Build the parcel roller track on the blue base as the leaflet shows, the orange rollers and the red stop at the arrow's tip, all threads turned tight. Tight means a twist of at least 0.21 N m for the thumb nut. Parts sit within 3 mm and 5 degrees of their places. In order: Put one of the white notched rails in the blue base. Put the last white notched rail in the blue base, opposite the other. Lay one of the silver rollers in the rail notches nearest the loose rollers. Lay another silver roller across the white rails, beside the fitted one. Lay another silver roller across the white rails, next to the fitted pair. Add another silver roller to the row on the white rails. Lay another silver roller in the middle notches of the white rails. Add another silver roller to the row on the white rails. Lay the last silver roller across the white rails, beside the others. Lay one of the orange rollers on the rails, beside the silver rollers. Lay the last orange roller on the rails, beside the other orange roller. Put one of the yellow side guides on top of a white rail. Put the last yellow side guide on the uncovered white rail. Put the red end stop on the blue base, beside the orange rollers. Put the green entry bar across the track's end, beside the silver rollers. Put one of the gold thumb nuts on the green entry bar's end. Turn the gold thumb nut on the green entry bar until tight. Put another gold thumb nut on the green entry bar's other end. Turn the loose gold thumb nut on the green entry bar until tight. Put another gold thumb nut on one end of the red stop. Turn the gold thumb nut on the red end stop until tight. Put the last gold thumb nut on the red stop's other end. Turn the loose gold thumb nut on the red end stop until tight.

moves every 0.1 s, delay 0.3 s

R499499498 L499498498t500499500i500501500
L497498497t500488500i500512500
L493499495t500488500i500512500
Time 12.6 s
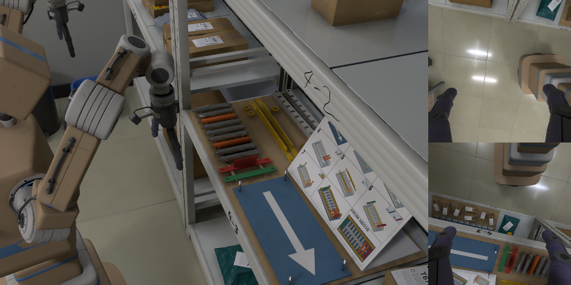C540 R473691472500600500449500586126t500426646i500574647e448625420 L371691612500600500551500414126t500575646i500426647e364623552

L493499494t500490500i500511500
L496498496t500493500i500511500
Lt500494500i500511500
R500499499 Lt500495500i500511500
Lt500494500i500511500
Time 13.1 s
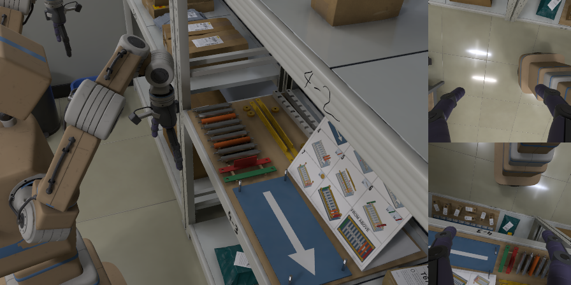C540 R473691472500600500449500586126t500426646i500574647e448625420 L369691610500600500551500414103t500560647i500441647e365622551

Lt500493500i500511500
Lt500492500i500511500
Lt500492500i500512500
L499498497t500492500i500512500
Lt500492500i500512500
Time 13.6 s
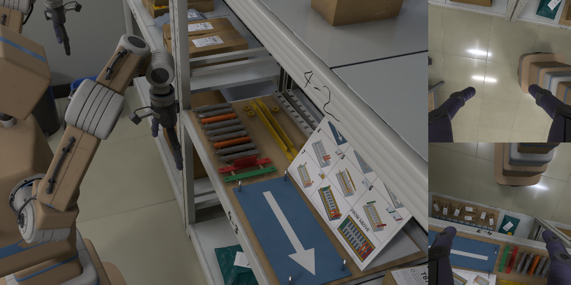C540 R473691472500600500449500586126t500426646i500574647e448625420 L369691611500600499551500414075t500550647i500458647e364622551

L499498497t500493500i500512500
L499498498t500489500i500507500
Lt500488500i500506500
Lt500487500i500504500
Lt500497499i500503499
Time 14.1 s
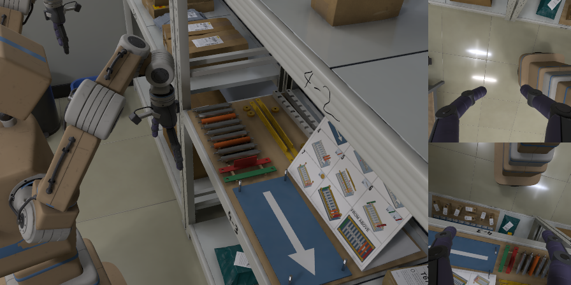C540 R473691472500600500449500586126t500426646i500574647e448625420 L368691610500600500551500414045t500537647i500475647e364622551

Lt500492498i500514496
Lt500495500i500501500
R499496498e503499502 L499495498t500491498i500510497e502499502
R499490498e506495503 L499489498t500498501i500495502e504495504
R499484499e507490503 L499483498i500495501e505489505
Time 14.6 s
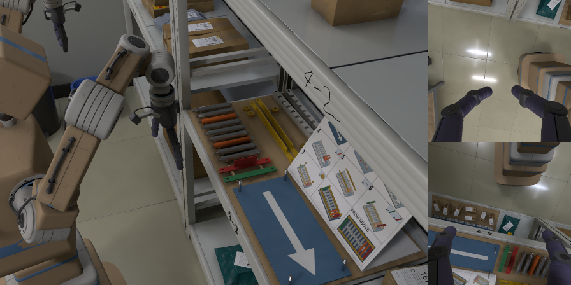C540 R473691472500600500449500586126t500426646i500574647e448625420 L368691610500600500551500414023t500524645i500484645e364622551

R499479499e504484504 L499478499t500502501e504484506
R499474498e499479505 L499474499e501482506
R499471498e495477506 L499471498e498480506
R499473498e495478505 L500472498e499481505
R500476499e498479504 L500476498e500481505
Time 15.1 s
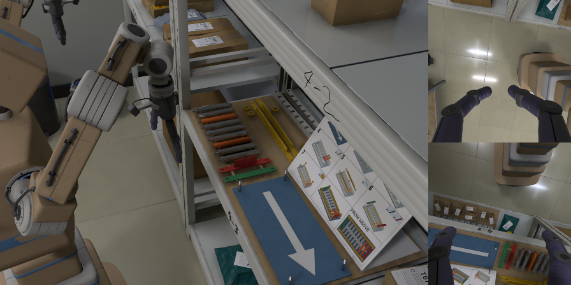C540 R473682472500600500449500586126t500426646i500574647e449618421 L368682610500600500551500414025t500521646i500480646e366615553

R500479499e500480503 L500478499e502482504
R500478499e500479502 L500478499e502482504
R500478498e500479501 L499477498e502481504
R499476498e499478502 L499475498e501480503
R499477498e500478502 L499476498e501480503
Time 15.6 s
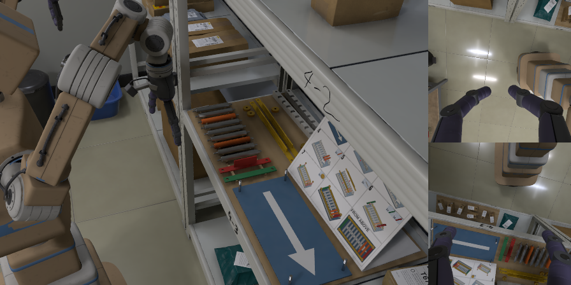C540 R473669472500600500449500586126t500426646i500574647e448606422 L368669610500600500551500414025t500521646i500479646e366605554

R499477498e500479502 L499477498e500479502
R500477498e499479503 L500476498e498479501
R500478499e499480502 L500477498e499479501
R499478499e500479503 L500477499e499479501
R499479498e502480501 L500479499e502480501
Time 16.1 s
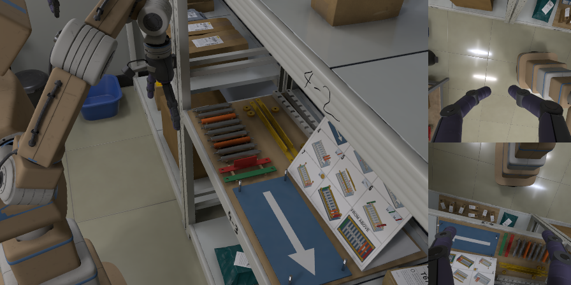C540 R473657472500600500449500586126t500426646i500574647e447594423 L368657610500600500551500414025t500521646i500479646e366593555

R500484498e505482499 L499483498e506482501
R500490498e505488499 L499489498e506488500
Re502496501 Le502496501
hold
hold
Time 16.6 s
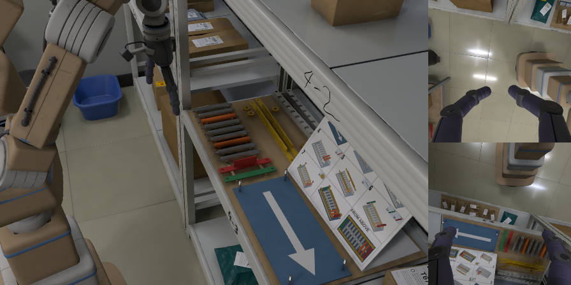C540 R473648472500600500449500586126t500426646i500574647e449584422 L368648610500600500551500414025t500521646i500479646e367583555

hold
hold
hold
L499499498500499501500
L496500500501498503500
L493501501501496506500
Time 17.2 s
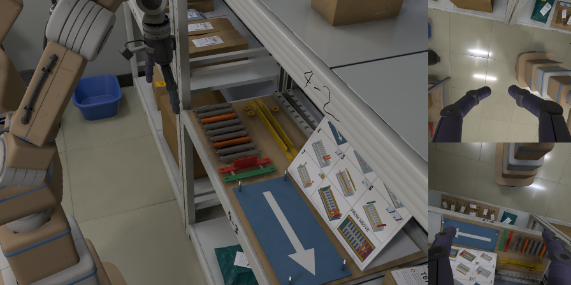C540 R473648472500600500449500586126t500426646i500574647e448584422 L368648610500600500551500414025t500521646i500479646e367583555

L490502502502493508500
L487502503503491511500
L483502504503489514500e516508497
L481501504504487517500e519510497
L478499503505485520500e524514496
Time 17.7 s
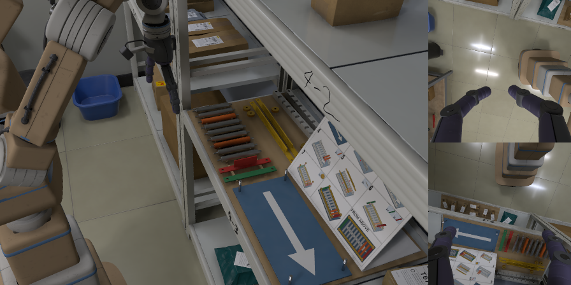C540 R473648472500600500449500586126t500426646i500574647e448584422 L365649612490600501558506419025t500521646i500479646e372586555

L477497501507484522500e528518496
L477494500508483523500e529521495
L477492498509482525500e531525495
L477490496509483526500e531528495
L479490494509484526500e530532496
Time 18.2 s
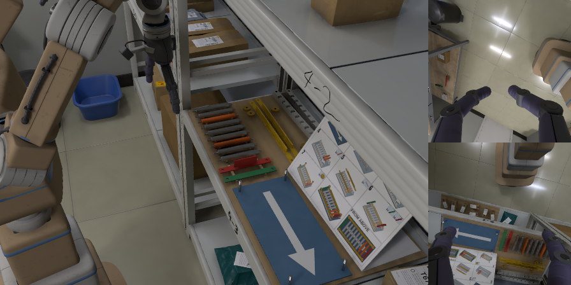C540 R473648472500600500449500586126t500426646i500574647e448584422 L353650614458591502570534437025t500521646i500479646e384593553

L481490493509485527500e530537498
L482493493507487526500e527540501
L482496493504490525500e524543503
L480498493500492524500e520547507
L478500494497494524500e516551509
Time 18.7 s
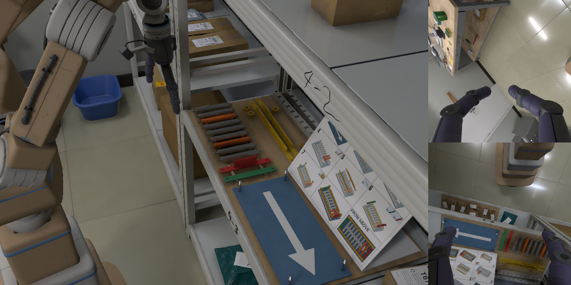C540 R473648472500600500449500586126t500426646i500574647e448584422 L342645612425566497562569463025t500521646i500479646e396605552

L477500495495496523500e513555510
L477497495493497523500e508556509
L478494493491496525500e502560508
L481490492491496526500e498562506
L486485492491497527500e494564504
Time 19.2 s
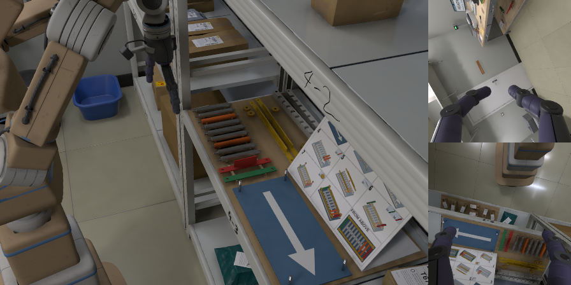C540 R473648472500600500449500586126t500426646i500574647e448584422 L330643609405525484529590467025t500521646i500479646e406636556

L492481491491497528500e489565501
L499478491491497529500e483564498
L506477490490497530500e477565495
L514476491491497532500e471563492
L526476493493499535500e464562490
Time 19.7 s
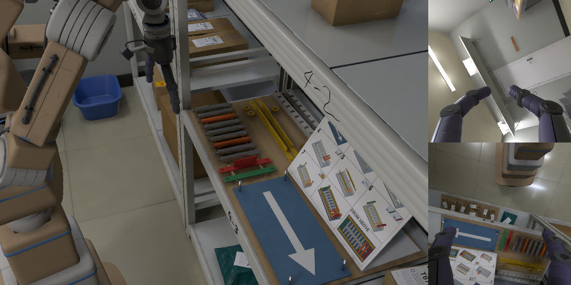C540 R473648472500600500449500586126t500426646i500574647e448584422 L324635606405476478489588453025t500521646i500479646e402668557

L541475500497506538500
L565476512500520544500
L598485524502539550500
L639508529499561558500
L667548519490575561500e432532500
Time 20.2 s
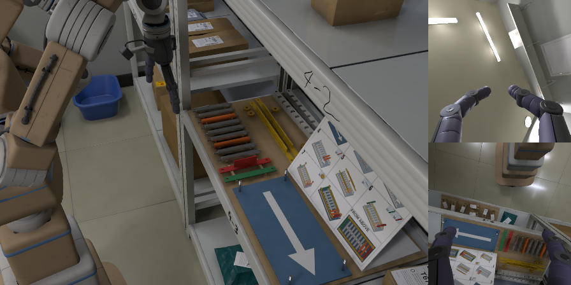C540 R473648472500600500449500586126t500426646i500574647e448584422 L339622605437424486440560447025t500521646i500479646e383698552

L675595494479580563500e430523503
L659633460471577564500e435513508
L626648429470570564500e445503515
L586635411476559560500e461493527
L554612405485551557500e476484539
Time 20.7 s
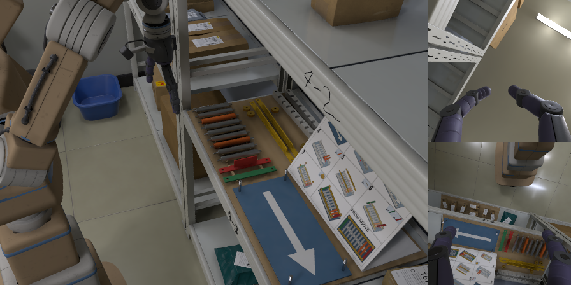C540 R473648472500600500449500586126t500426646i500574647e448584422 L419646612541411517420474554026t500521646i500479646e351713551

L526583416497542551500e489475548
L504566435506535547500e498466554
L486561456512528545500e502459555
L470557478515521542500e504456548
L461553493517516539500e507456542
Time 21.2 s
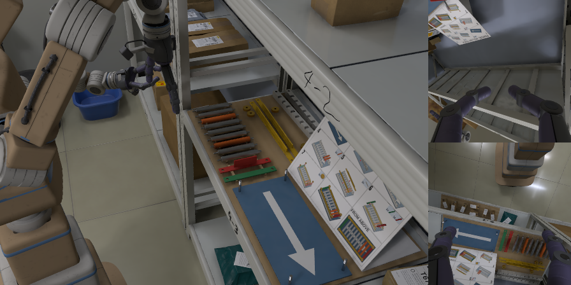C540 R473648472500600500449500586126t500426646i500574647e448584422 L455707567593487465531472591026t500521646i500479646e340705569

L461543500518514533500e512460533
L468532498518514526500e519465525
L478519493517515519500e526471517
L488508487516517512500e532475511
L495502483515520508500e536476507
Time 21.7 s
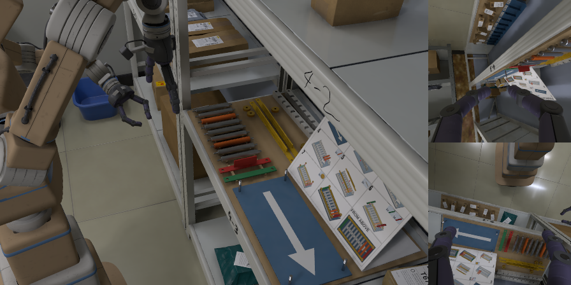C540 R473648472500600500449500586126t500426646i500574647e448584422 L438737558563554443572487568026t500521646i500479646e343685587

L497498484515521505500e538475505
L497497490516520504500e535475503
L496496495516519504500e533473501
L494497502516516504500e529473500
L494496508516515504500e525471499
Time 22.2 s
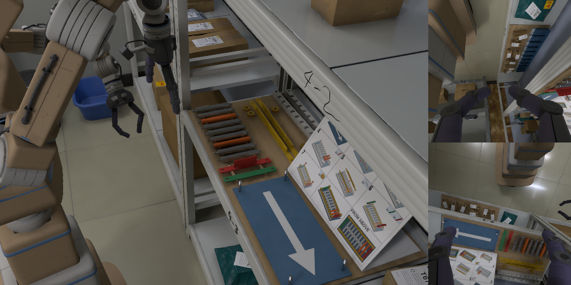C540 R473648472500600500449500586126t500426646i500574647e448584422 L432742551533578447592486537026t500521646i500479646e358672592

L493495513516514504500e523472498
L493494517516512504500e521474497
L493493519515510504500e519477496
L494492520514509504500e517477495
L494491521513507504500e515477495
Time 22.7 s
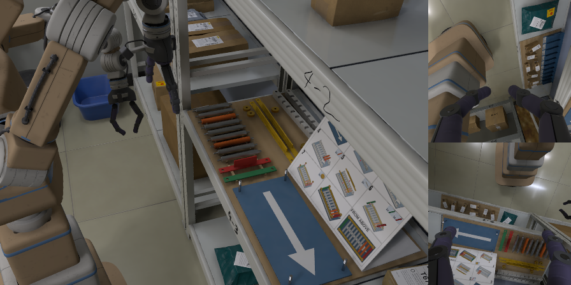C540 R473648472500600500449500586126t500426646i500574647e448584422 L429741556514593465599487505026t500521646i500479646e370658592

L495490521513506503500e511479496
L495490521512506503500e511482496
L495491519510505503500e508485495
L496491516508504502500e508486497
L496493512507502502500e506490496
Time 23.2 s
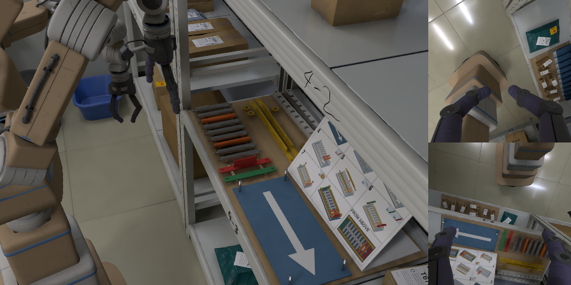C540 R473648472500600500449500586126t500426646i500574647e448584422 L426738568504599487599494489026t500521646i500479646e375647590

L497494509506501501500e505491498
L498495506504501501500e504495498
Le504497498
L498498500
hold
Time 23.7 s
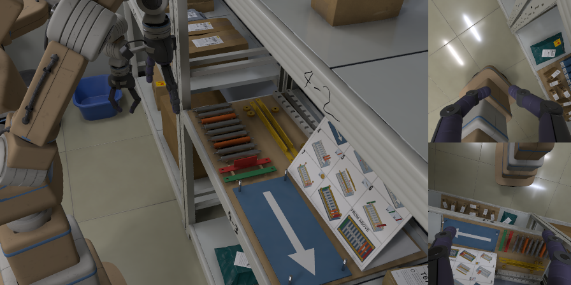C540 R473648472500600500449500586126t500426646i500574647e448584422 L424734576501600499599499484026t500521646i500479646e377641589

hold
hold
B500500499
B501501495
B503502489
B504504482
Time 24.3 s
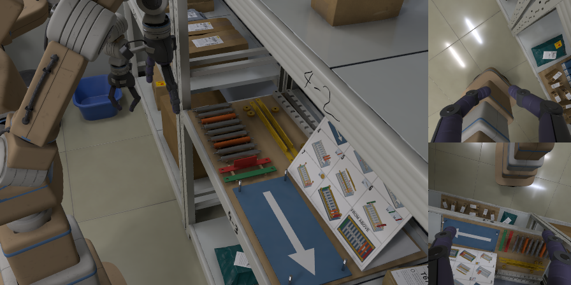C540 R473648472500600500449500586126t500426646i500574647e448584422 L424734577500600500599500483026t500521646i500479646e377641589

B506506475
B508507468
B509508461
B510509455
B512510450
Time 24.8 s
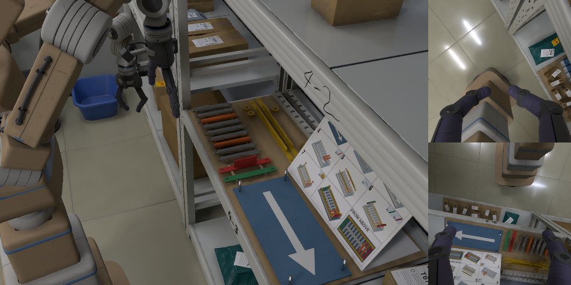C540 R474648467500600500455500589126t500426646i500574647e446584420 L433734576500600500597500476026t500521646i500479646e388641592

B514512443
B515513438
B516513434
B517514430
L499498498 B517515426
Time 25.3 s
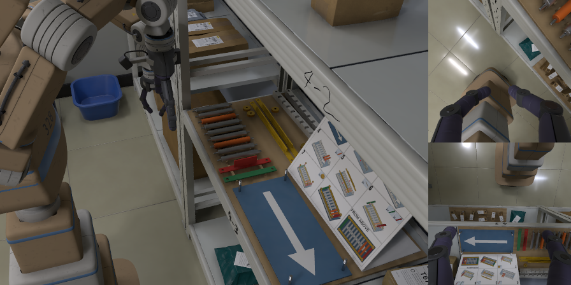C540 R476648456500600500473500596126t500426646i500574647e439584414 L457734570500600500591500458026t500521646i500479646e415641594

B519515422
B519516421
B521517415
B521517414
B521517414
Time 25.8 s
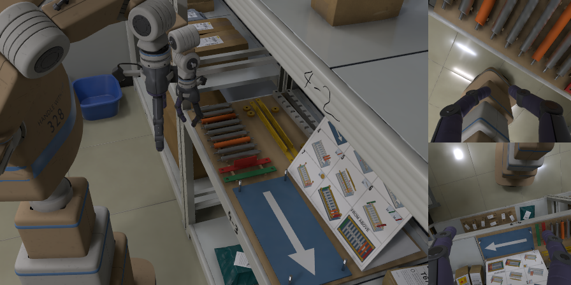C540 R475648439500600500500500600126t500426646i500574647e428584409 L487734554500600500576500435026t500521646i500479646e454641589

B521517412
B521517412
B521517414
B521517415
B521517414
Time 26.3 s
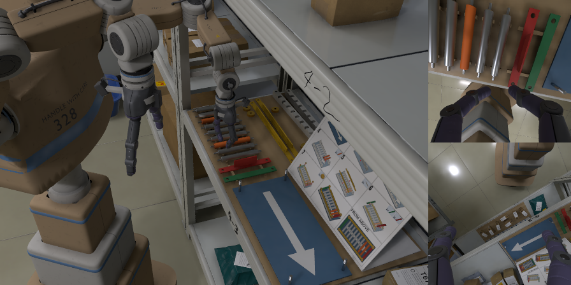C540 R468648420500600500532500595126t500426646i500574647e414584406 L516734525500600500551500414026t500521646i500479646e495641569

B520516417
B520516419
B519516422
B517515427
B516514432
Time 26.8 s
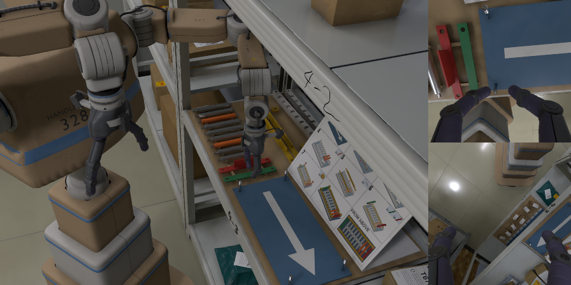C540 R456648405500600500559500581126t500426646i500574647e400584408 L534734491500600500523500403026t500521646i500479646e527641539

B516513435
B515512439
B513511447
B512510451
B510509457
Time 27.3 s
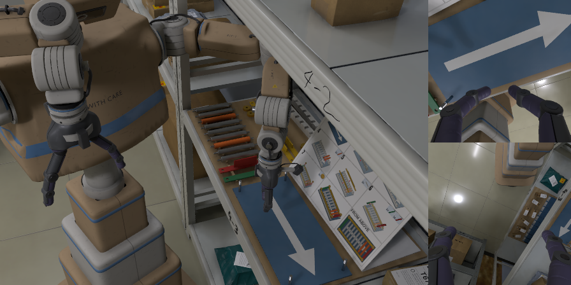C540 R444648396500600500577500564126t500426646i500574647e390584413 L540734460500600500498500400026t500521646i500479646e545641508

B508508463
B507506470
B506504477
B504503484
B502502491
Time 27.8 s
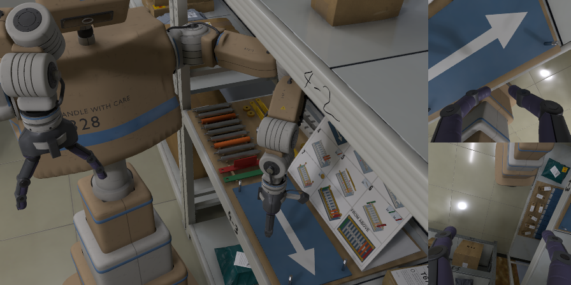C540 R435648393500600500586500551126t500426646i500574647e385584417 L540734441500600500483500401026t500521646i500479646e552641488

hold
hold
hold
hold
L500499509500497500500
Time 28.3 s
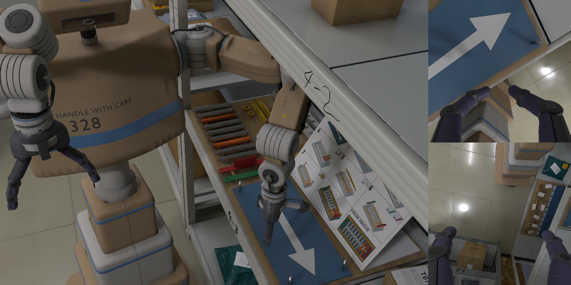C540 R433648392500600500588500548126t500426646i500574647e384584418 L539734437500600500480500402026t500521646i500479646e554641483

L502500520500493500500
L505501532500489500500
L507501542500485500500
L508502552500481500500
L509503560500478500500
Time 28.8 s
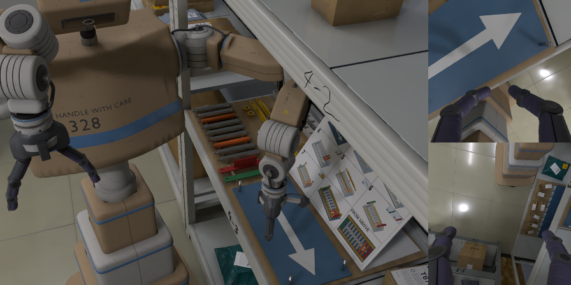C540 R433648392500600500588500548126t500426646i500574647e384584418 L540734443500600500486500401026t500521646i500479646e556641487

L510503563501477500500
L510503564501477500500
L510503564501476500500
L510503563500477500500
L510503565500476500500
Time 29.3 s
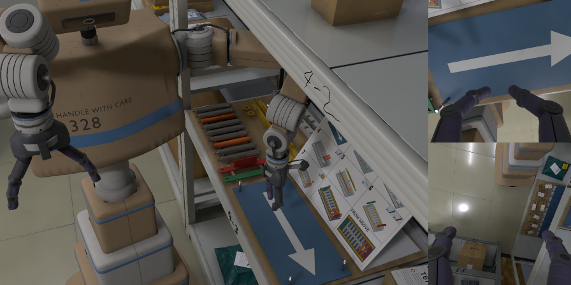C540 R433648392500600500588500548126t500426646i500574647e384584418 L546736476500600500528500404026t500521646i500479646e565645519

L510503564501477500500
L511503562501477501500
L513503561501477501500
L515502562501476500500e464496556
L518501563501476499500
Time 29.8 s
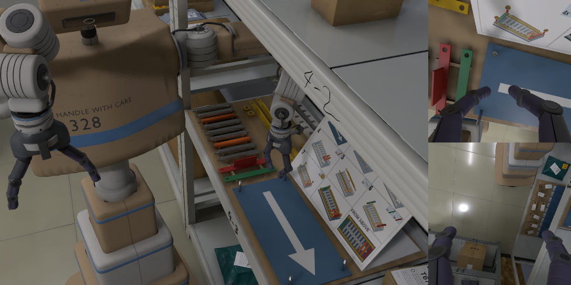C540 R433648392500600500588500548126t500426646i500574647e384584418 L551739509500600500566500425026t500521646i500479646e557648557

L522501561500476499500
L525501560500476499500
L526500558501477499500
L528500558501476500500e484498512
L531500557500476500500e491501507
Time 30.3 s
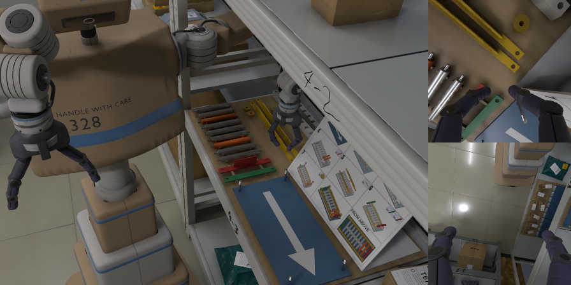C540 R433648392500600500588500548126t500426646i500574647e384584418 L562740541499600499592500460026t500521646i500479646e537645581

L531499555500477499500e498502501
L531499552501478499500e507503496
L530499550501478499500
L526499542501481499500
L523499538501484499500
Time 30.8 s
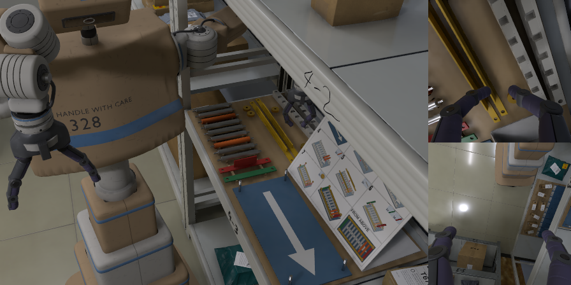C540 R433648392500600500588500548126t500426646i500574647e384584418 L578741572499600499600501502026t500521646i500479646e533645583

L518499530501487500500
L514499523501490500500
L510498515501493499500
L506498510501496499500
hold
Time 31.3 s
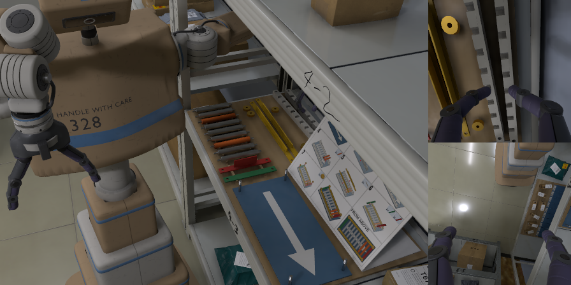C540 R433648392500600500588500548126t500426646i500574647e384584418 L589741590499600499596501529026t500521646i500479646e543647575

hold
hold
hold
hold
L498498499
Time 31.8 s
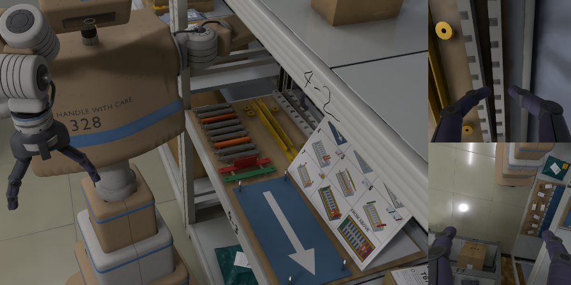C540 R433648392500600500588500548126t500426646i500574647e384584418 L591741593500600500595500533026t500521646i500479646e545648573

L498498498
hold
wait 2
L499502500
L498507500
L498514501
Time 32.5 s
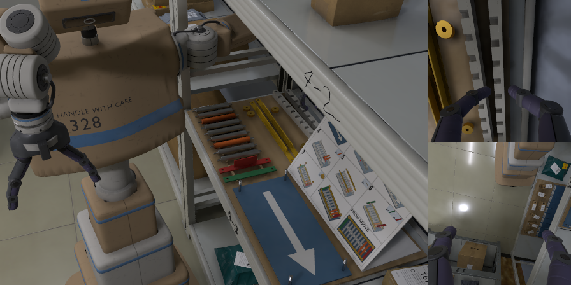C540 R433648392500600500588500548126t500426646i500574647e384584418 L591741592500600500595500533026t500521646i500479646e545647574

L498520501
L499519500501500499500
L500513501
L504507503501500497500e503496496
L499504500500500499500e505486495
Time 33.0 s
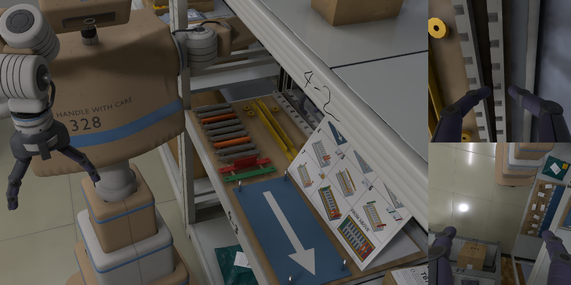C540 R433648392500600500588500548126t500426646i500574647e384584418 L591749593500600500595501532026t500521646i500479646e546652571

L493502498i500502500e504488497
L494501498
hold
Li500495502
L498501500500500500500i500493502
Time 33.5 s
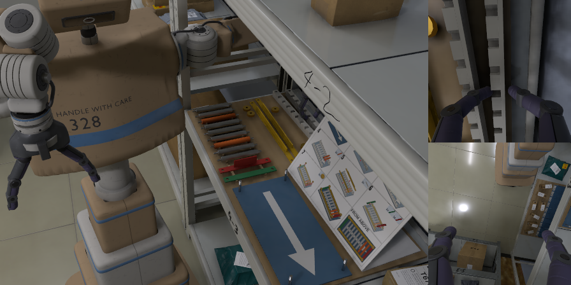C540 R433648392500600500587500548126t500426646i500574647e384584417 L591752593500600501595500533021t500521646i500484645e548648570

hold
Li500492503
Li500491503
Li500490503
Li500489503
